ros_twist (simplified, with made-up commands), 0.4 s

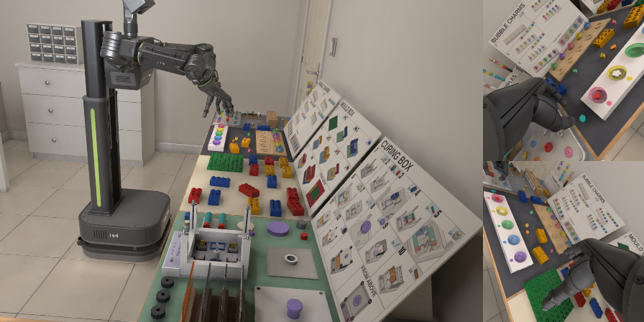R 519 -485 167, 0 0 -100, 87 49 0, 81, tips 13 -10 103, 18 89 104, 3 90 105, -11 90 102, -24 88 86. L 519 -87 74, 0 0 -100, -97 22 0, 13, tips 12 -21 105, 13 -57 105, 6 -36 62, -8 -34 55, -18 -33 50. Base. Camera 622 -1835 515, 0 93 -36, 100 3 8

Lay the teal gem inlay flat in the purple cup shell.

right_twist: {linear: {x: 0.000, y: 0.000, z: 0.000}, angular: {x: 0.00, y: 0.00, z: 0.00}}
right_gripper: {position: 0.081}
right_thumb: {thumb_x: 0.000, thumb_y: 0.000, thumb_z: 0.000}
right_index: {index_x: 0.000, index_y: 0.000, index_z: 0.000}
right_middle: {middle_x: 0.000, middle_y: 0.000, middle_z: 0.000}
right_ring: {ring_x: 0.000, ring_y: 0.000, ring_z: 0.000}
right_little: {little_x: 0.000, little_y: 0.000, little_z: 0.000}
left_twist: {linear: {x: 0.000, y: 0.000, z: -0.032}, angular: {x: 0.00, y: 0.00, z: 0.00}}
left_gripper: {position: 0.013}
left_thumb: {thumb_x: 0.000, thumb_y: 0.000, thumb_z: 0.000}
left_index: {index_x: 0.000, index_y: 0.000, index_z: 0.000}
left_middle: {middle_x: 0.000, middle_y: 0.000, middle_z: 0.000}
left_ring: {ring_x: 0.000, ring_y: 0.000, ring_z: 0.000}
left_little: {little_x: 0.000, little_y: 0.000, little_z: 0.000}
cmd_vel: {linear: {x: 0.000, y: 0.000}, angular: {z: 0.000}}
